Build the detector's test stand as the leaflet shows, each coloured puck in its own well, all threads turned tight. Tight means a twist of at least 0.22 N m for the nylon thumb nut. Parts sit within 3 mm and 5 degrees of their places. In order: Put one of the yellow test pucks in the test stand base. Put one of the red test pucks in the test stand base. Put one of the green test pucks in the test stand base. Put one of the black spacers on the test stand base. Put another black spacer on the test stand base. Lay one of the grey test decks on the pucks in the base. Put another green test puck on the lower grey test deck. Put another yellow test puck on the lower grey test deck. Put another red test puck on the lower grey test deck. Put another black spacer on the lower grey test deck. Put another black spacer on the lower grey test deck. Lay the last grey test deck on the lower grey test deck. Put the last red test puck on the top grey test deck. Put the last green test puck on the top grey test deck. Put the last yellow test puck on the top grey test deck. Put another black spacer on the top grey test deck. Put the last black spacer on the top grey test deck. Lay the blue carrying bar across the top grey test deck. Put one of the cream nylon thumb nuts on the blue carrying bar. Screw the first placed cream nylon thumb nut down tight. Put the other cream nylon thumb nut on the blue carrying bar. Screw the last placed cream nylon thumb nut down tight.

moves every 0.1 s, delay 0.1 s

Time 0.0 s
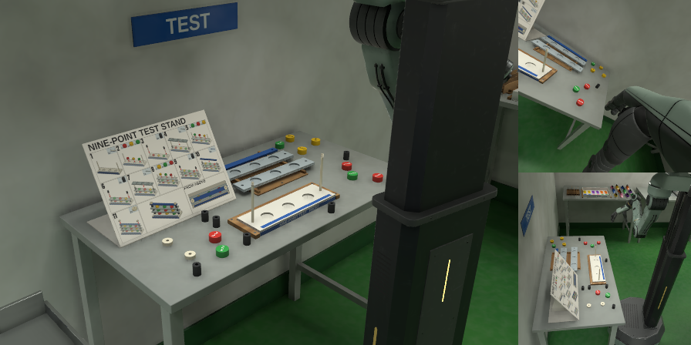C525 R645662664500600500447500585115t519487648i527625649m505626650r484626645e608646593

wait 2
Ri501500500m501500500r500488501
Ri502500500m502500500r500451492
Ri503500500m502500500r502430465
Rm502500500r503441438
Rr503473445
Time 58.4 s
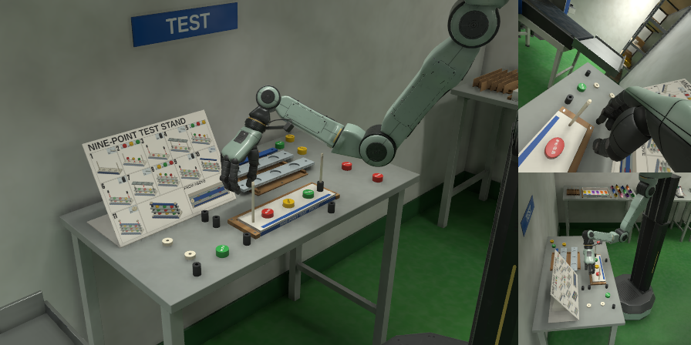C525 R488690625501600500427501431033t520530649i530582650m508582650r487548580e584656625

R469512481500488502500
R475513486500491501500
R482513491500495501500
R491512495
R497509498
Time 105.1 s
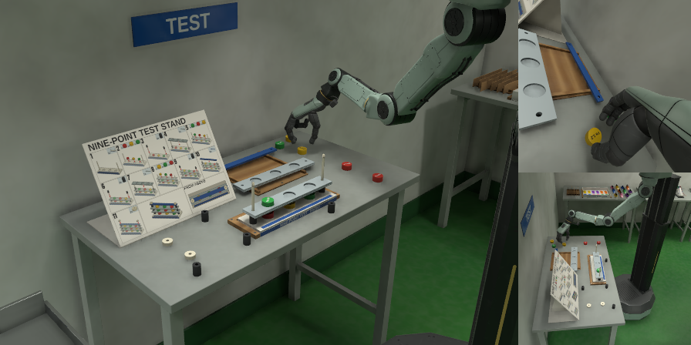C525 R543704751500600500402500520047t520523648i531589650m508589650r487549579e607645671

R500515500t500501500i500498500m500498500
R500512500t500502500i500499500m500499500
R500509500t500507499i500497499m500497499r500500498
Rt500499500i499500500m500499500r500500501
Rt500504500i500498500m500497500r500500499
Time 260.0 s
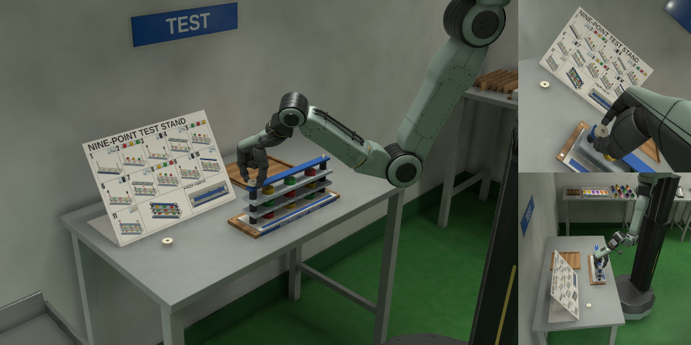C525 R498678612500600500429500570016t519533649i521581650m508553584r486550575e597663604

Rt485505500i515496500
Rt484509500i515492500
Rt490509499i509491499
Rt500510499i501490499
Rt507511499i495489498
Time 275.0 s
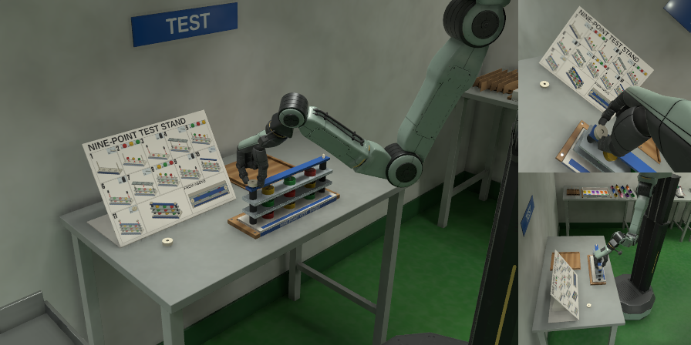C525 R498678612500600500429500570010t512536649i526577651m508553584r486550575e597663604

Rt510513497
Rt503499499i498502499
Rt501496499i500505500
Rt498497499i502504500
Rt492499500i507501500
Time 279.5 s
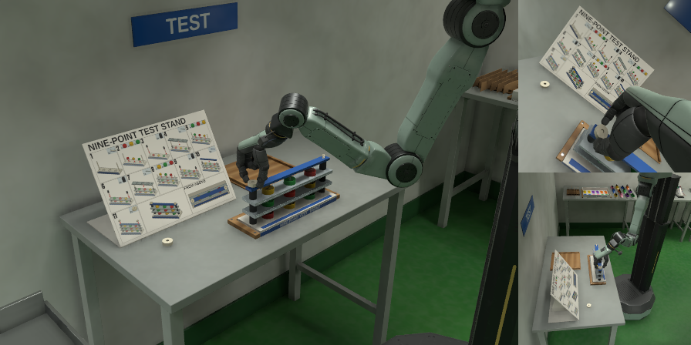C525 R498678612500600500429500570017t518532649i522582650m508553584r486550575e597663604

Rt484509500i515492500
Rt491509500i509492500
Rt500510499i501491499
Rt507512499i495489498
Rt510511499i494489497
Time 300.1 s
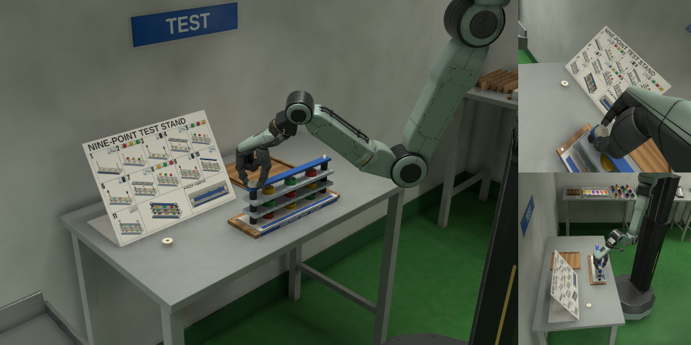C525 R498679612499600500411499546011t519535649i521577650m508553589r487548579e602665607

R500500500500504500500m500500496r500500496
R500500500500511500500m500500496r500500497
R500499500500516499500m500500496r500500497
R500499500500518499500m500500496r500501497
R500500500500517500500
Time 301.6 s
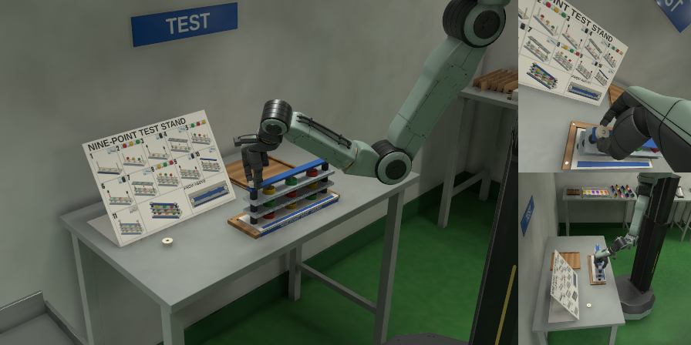C525 R498679612500600500470500595010t513536648i522576650m508554576r487551568e588658600

Rt515524492
R501499500500501500500
hold
Rt516525492i502478492
hold
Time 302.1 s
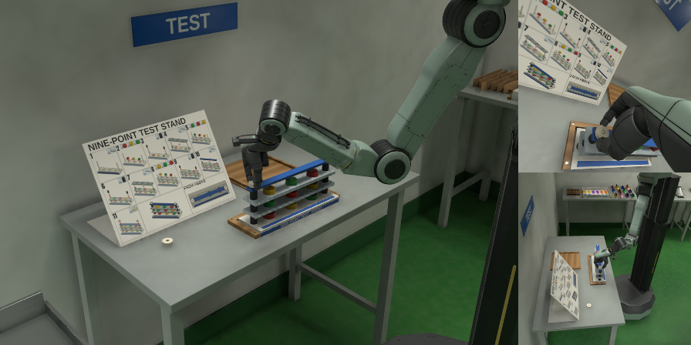C525 R498679612500600501470499596010t514536648i522576650m508554576r487551568e588658600

Rt512519495i501484495
Rt503507499i500494499
Rt499500500i500501500
Rt499500500
Rt501500500i500501500
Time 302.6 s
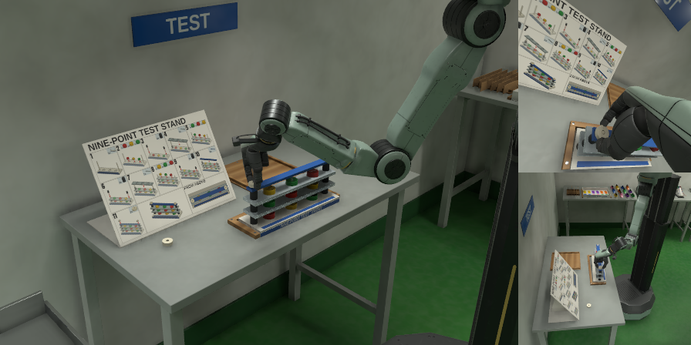C525 R498679612500600500471499596012t514534649i522576651m508554576r487551568e587658600

Rt501500500
Rt501497500i500503500
Rt503494499i499507499m500499504r500499503
Rt505493499i498507499m500500507r500498507
Rt504497500i498504500m500500507r500497508
Rm500500507r500498507
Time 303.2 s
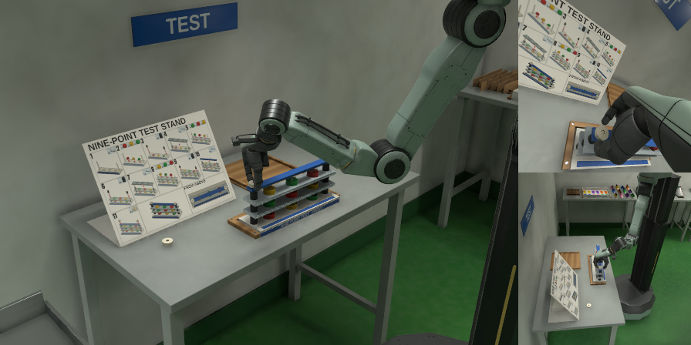C525 R498679612500600500471500596023t518527648i521585650m508554581r487549572e587658600

Rt501501501i499499500m500499506r500499505
Rm500499505
Rr500500502
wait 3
R500501500
hold
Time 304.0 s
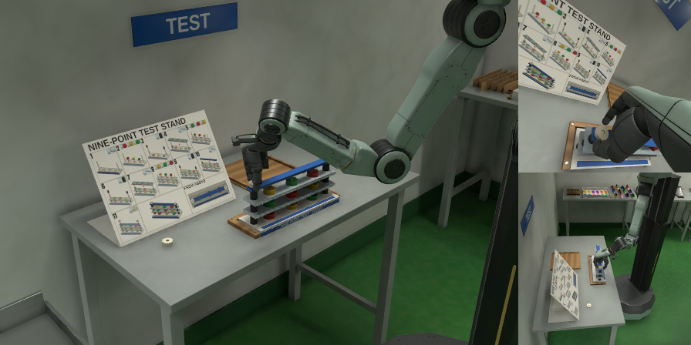C525 R498679612500600500471500596021t519528649i520584650m508552589r487548579e587658600

hold
R500500501
hold
R500500500
R500499500500496500500
R501498500500488500500
R501493500500487500500t501498500i500502500
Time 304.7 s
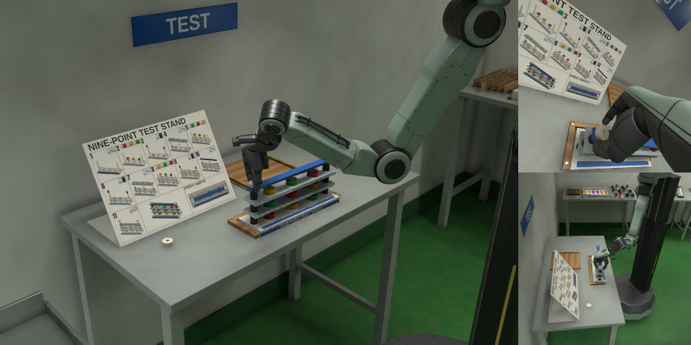C525 R498679612500600500467500594021t519528649i520584650m508552589r487548579e589659600

R500484500
R496478499500497500500
R489476497500495500500t500499500
R481481494500492500500
R473491490500490500500
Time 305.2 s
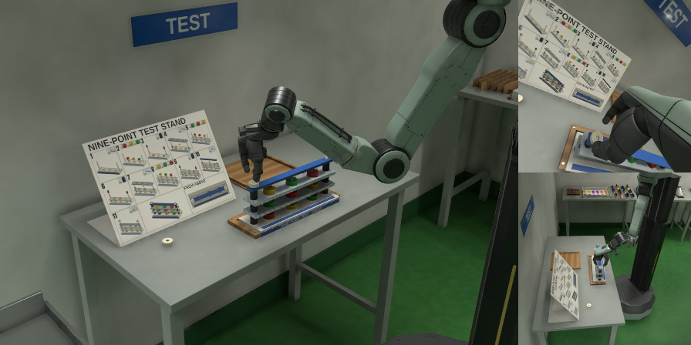C525 R495669611500600500453499589024t520526649i520586650m508552589r487548579e584656600

R467503488500487500500
R462512486499485500500
R460518485499483501500
R459520485500483501500
R459520486500483501500
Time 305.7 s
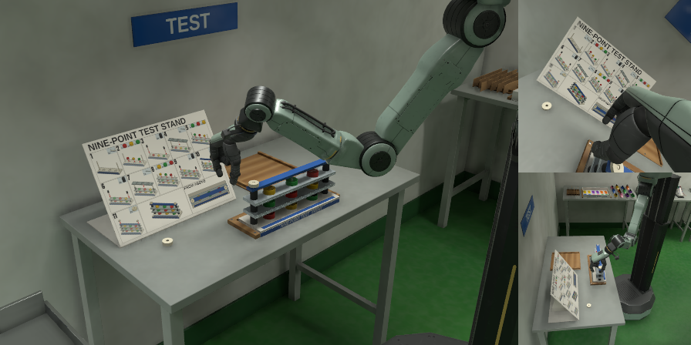C525 R478672604501600500434500575025t520526649i520586650m508553589r487548579e577652599

R460520485499483501500
R461520485499483502500
R461520485499483502500
R463519487499485501500
R467516488499487501500
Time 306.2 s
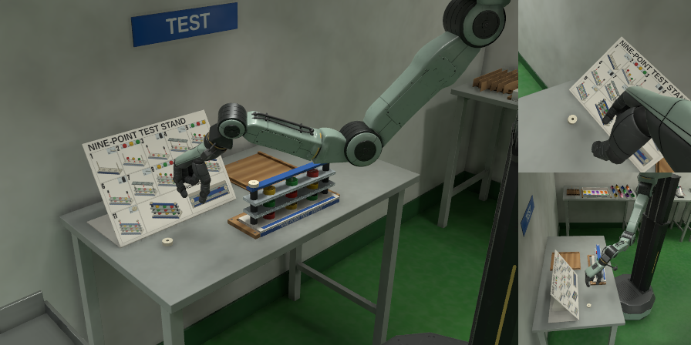C525 R455683596501600500413501550025t520526649i520586650m508553589r487548579e566644598

R472514490499488502500
R478511492499490502500
R483508494500494502500
R488506495500497501500
R493504496
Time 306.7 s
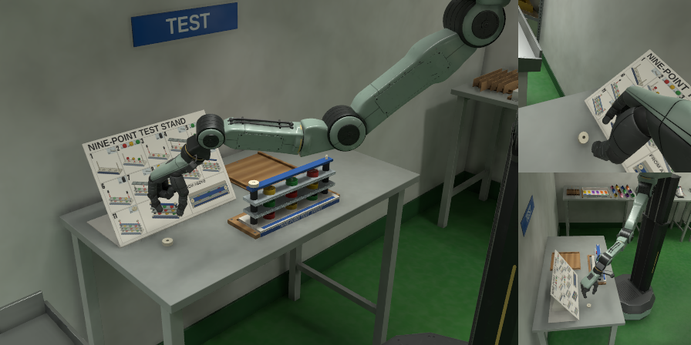C525 R440690591501600501405500531025t520526649i520586650m508553589r487548579e555632598

hold
R500500500
hold
hold
R500503500
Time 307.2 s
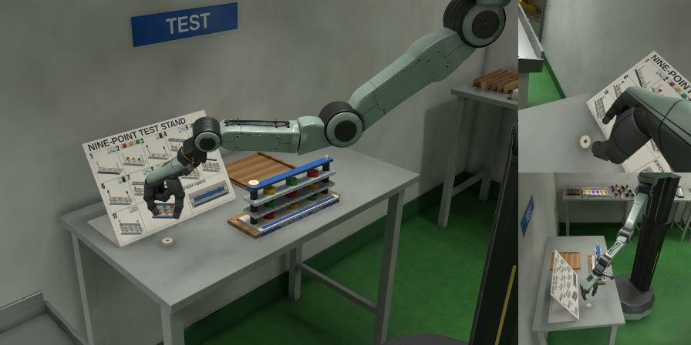C525 R439691590500600500405500530025t520526649i520586650m508553589r487548579e554631598

R500509500e501510501
R500517500e501520501
R500522500e501524501
R499522500e501523500
R500519500e501521500
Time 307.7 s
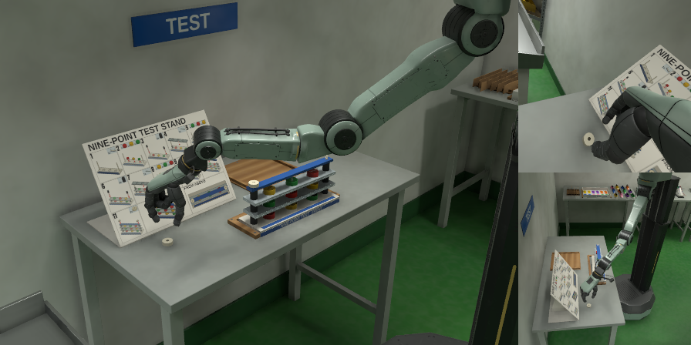C525 R439698590500600500405500531025t520526649i520586650m508553589r487548579e554638598

R500512500e502513501
hold
hold
hold
hold
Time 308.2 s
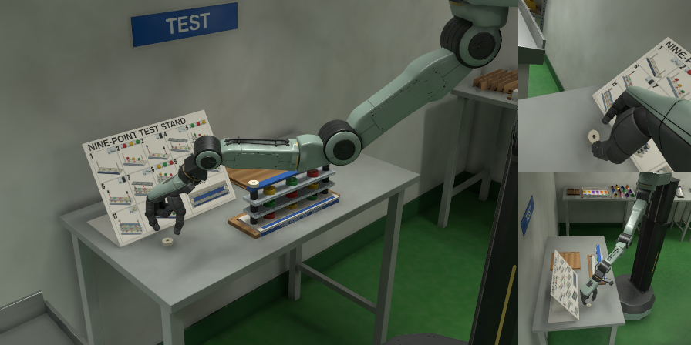C525 R439704590500600500405500530025t520526649i520586650m508553589r487548579e554644598

R500508500
R500516500
R500518500
R500516500500499501500t500502500i500498500
R501513500t500505499i500496499
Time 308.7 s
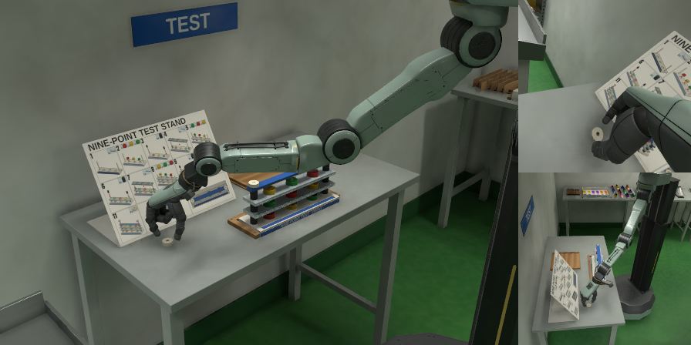C525 R439709590500600500405500531025t520526649i520586650m508553589r487548579e554643598

R501509500t500501500i500499500
R500504500
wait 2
Rt500503500i500497500
Rt500506500i501494500
Rt500510500i501490500
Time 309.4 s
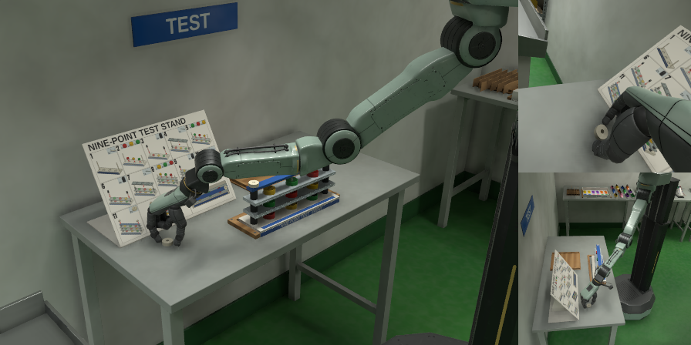C525 R439713590500600500405500530021t520528649i520584650m508552589r487548579e554643598

Rt500501500i500498500
Rt500504499i500496499m500500499r500501499
Rt501507498i501492498m500500496r500500497
Rt501510498i501490498r500500496
Rm500500496
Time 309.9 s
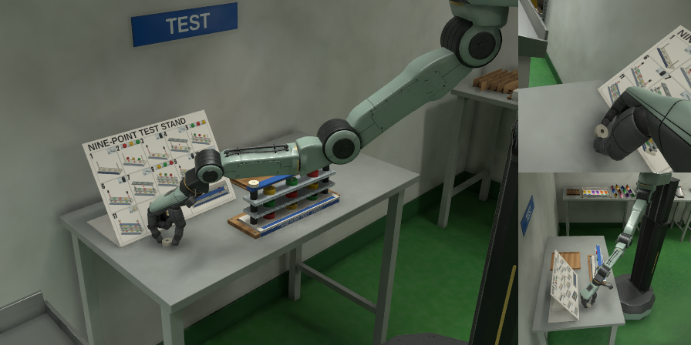C525 R439713590499600500405499530013t520534648i520579650m508553588r487549578e554643598

Rt501510498i502491498m500500496r500500497
Ri502490498m500500496r500500497
Rm500500496r500500497
Rm500500496r500501497
Ri501490497m500500496r500501497
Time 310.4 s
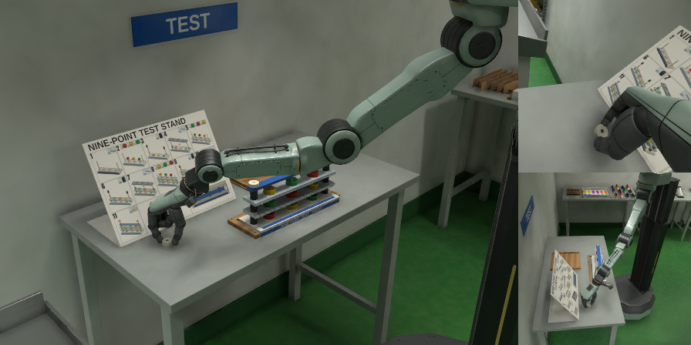C525 R439713590499600500405499530012t519535648i521578650m508553581r487548573e554643598

R500499500
R500492500m500501497r500501497e499490500
R500483500e499481500
R500476500e499477500
R501477500t502510498r500502499e500478500
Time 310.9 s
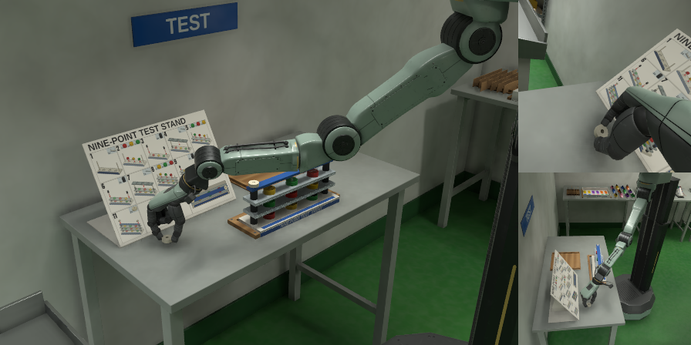C525 R439709590500600500405500530012t519535649i521577650m509554576r487550568e554639598

R500481500e499478500
R500488500e499484500
Re499494500
hold
hold
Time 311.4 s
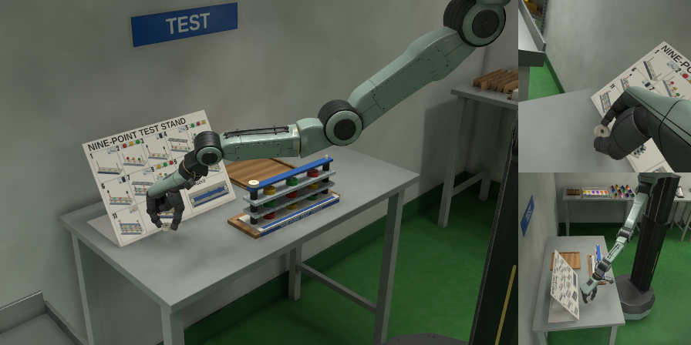C525 R439701590500600500405500530012t519534649i521577650m509554576r487552567e554630598

hold
hold
R505492506499501500500
R512486512499502500500
R519486519500503500500
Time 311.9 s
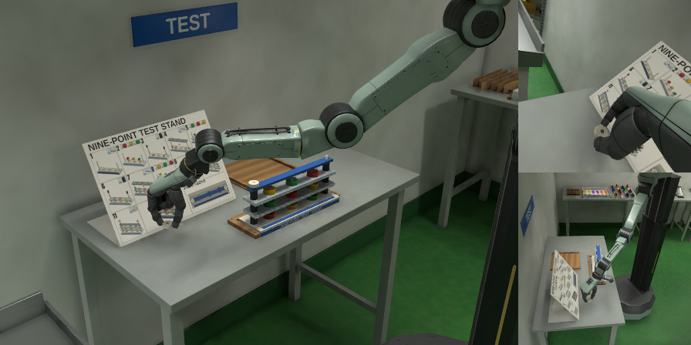C525 R440698592500600499405500531012t519534649i521577650m509554575r487552567e555632598

R523488524500504500500
R527490528500504499500
R532491533500505499500
R536490538500506499500
R538490539501505499500
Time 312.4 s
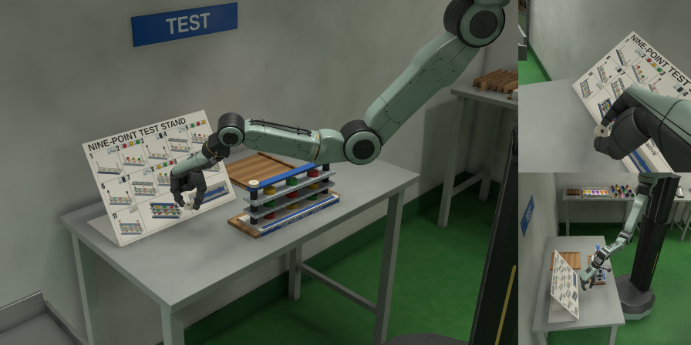C525 R455692607499600499408500539012t519534649i521577650m509554575r487552567e569646605

R538490539501505499500
R538490539500506499500
R538490539500506499500
R539490538500506499500
R540490536500506499500
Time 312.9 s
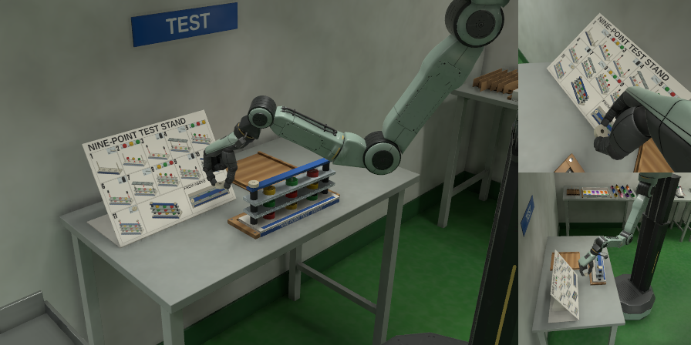C525 R476686628499600499412499548012t519534649i521577650m509554575r487552567e585657612

R543490533501506499500
R546490529501506499500
R548489524500506499500t503511497i501491498
R550489521500506499500
R551490518500506499500
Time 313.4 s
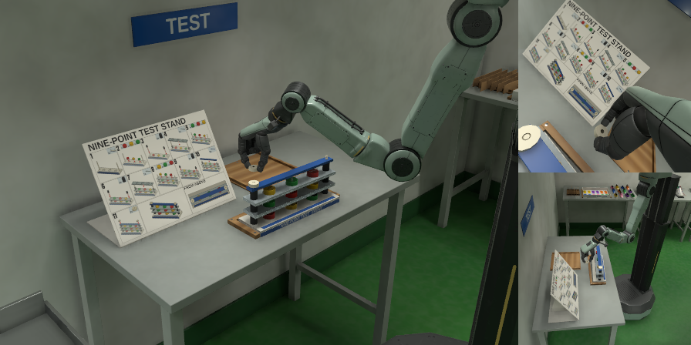C525 R501680644498600499418499558012t520535649i521578650m509554575r487552567e601664615

R551490516500506498500
R551490516500506498500
R551490516501506499500
R551490516501506499500
R549491515500505499500
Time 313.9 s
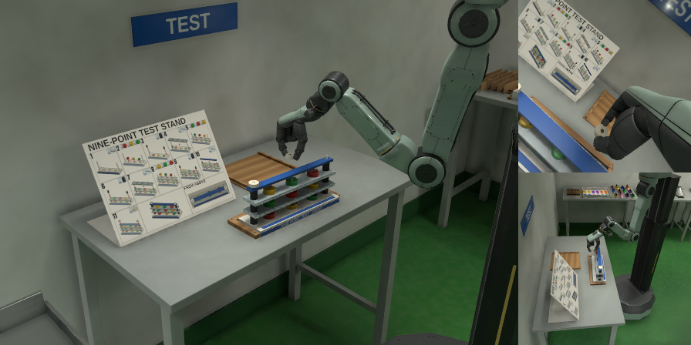C525 R532674654498600500426499567012t521535648i521578650m509554575r487552567e623669613

R544493514500505499500
R538495512500505498500
R531497510t501510498
R524500507500502499500
R516504505
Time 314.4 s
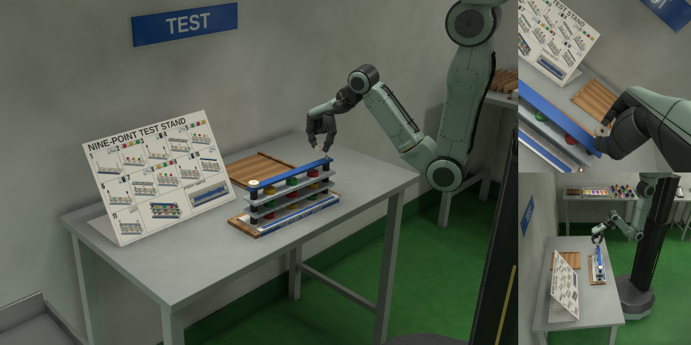C525 R551671660499600500430500572012t520535648i521578650m509554575r487552567e632669610

R509505503
hold
hold
hold
R501502499
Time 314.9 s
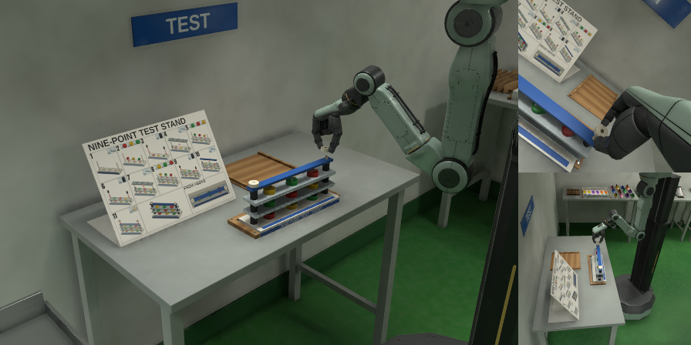C525 R554672661499600500431500572012t520535649i521578650m509554575r487552567e636669608

R503504499
R503504499
R502504499
R500505499
R500505500
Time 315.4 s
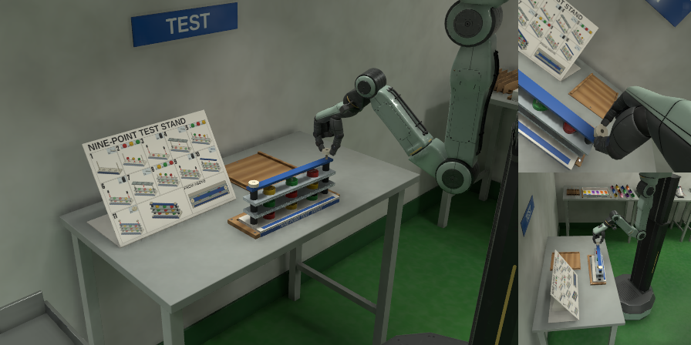C525 R555674660499600500431500572012t520535649i521578650m509554575r487552567e638669606

R500505500
R500505500
R500505500
R500504500
hold
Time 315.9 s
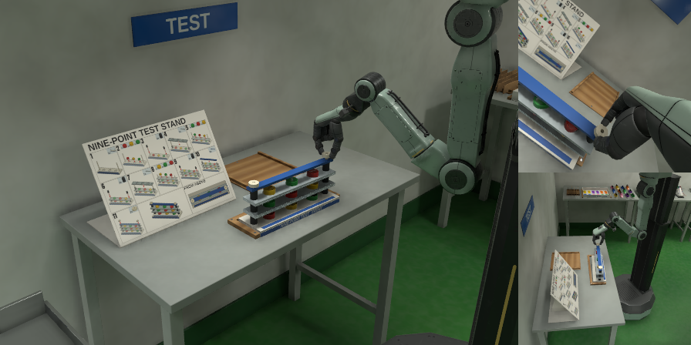C525 R555677660499600500431500572012t520535649i521578650m509554575r487552567e640669605

hold
Rt501508498i501492498m500500501r500500501
Rt500498500i500502500m500500502r500499502
Rt499495500i501505500m500500503r500499503
Rt494497500i506503500m500500503r500499503
Rt487501500i512499500m500500503
Rt483507500i516494500m500500503r500500502
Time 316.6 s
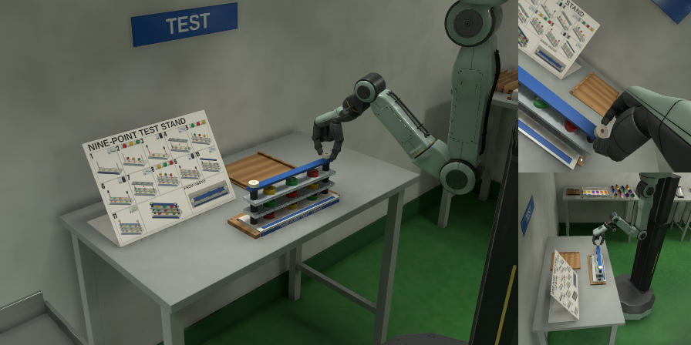C525 R555678660499600500431500572018t516531649i525582650m508554579r487551571e640669605

Rt486509500i513492500
Rt495509500i505491500r500500502
Rt504511499i497490498m500500501
Rt509512499i493488497
Rt510507500i494491498m500500501r500500501
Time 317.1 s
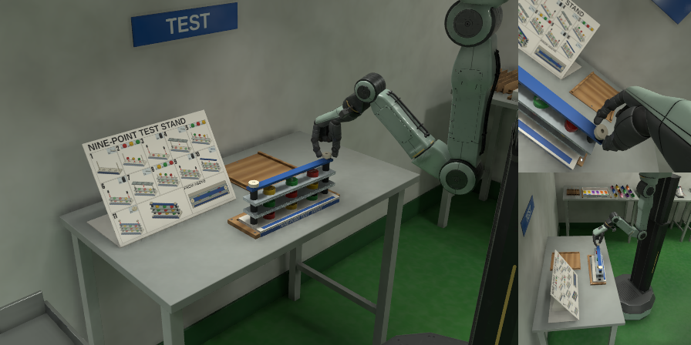C525 R555677660499600500431500572001t502542649i538571650m508554581r487551573e640669605

Rt510506500i495492498
Rt511506499i495493497m500500501
Rt511506499i494493497
Rt513506498i493493496
Rt513507498i492493497
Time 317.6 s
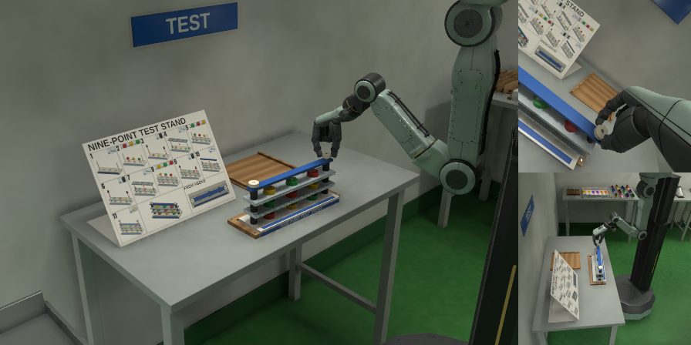C525 R555677660499600500431500572004t506540649i534573650m508554583r487551574e640669605

Rt514508497i493492496
Rt513510497i494490497
Rt511511497i496489497m500500501
Rt504499500i496501500r500500501
Rt502497500i498503500
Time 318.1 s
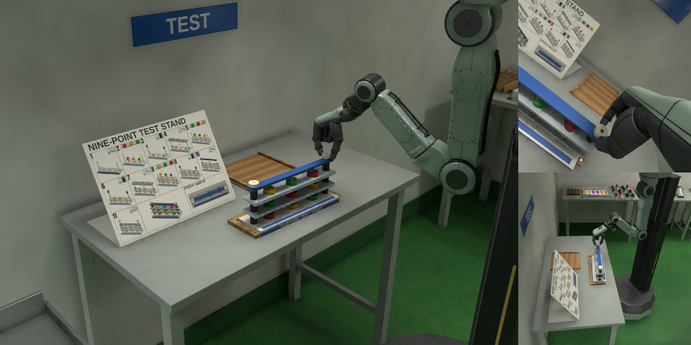C525 R555678661499600500431500572011t519535649i522578650m508554583r487551574e640669605

Rt501495500i500505500
Rt497497500i503503500
Rt490500500i510500500
Rt484505500i515495500
Rt484509500i515492500
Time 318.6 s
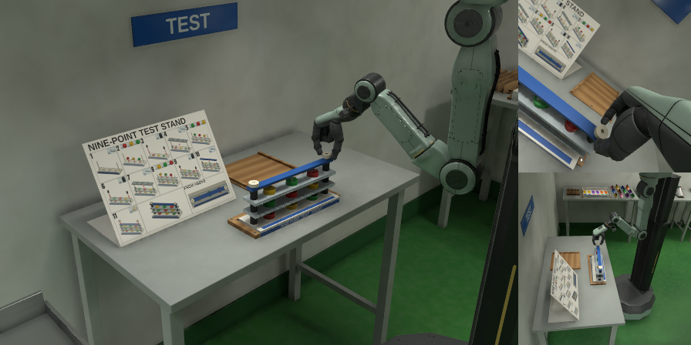C525 R555677660499600500431500572018t516531649i525582650m508554584r487551575e640669605

Rt491509499i508491499
Rt501511499i500490499
Rt508512499i495489498
Rt510511499i494489497
Rt510506500i495493498
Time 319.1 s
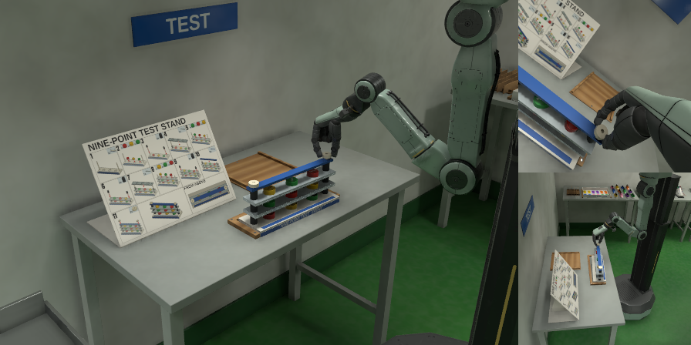C525 R555677660499600500431500572000t503543649i537570650m508554584r487551575e640669605

Rt510505499i495494497
Rt511505499i494494497
Rt511505498i493494497
Rt512506498i492493497
Rt513507498i493493497
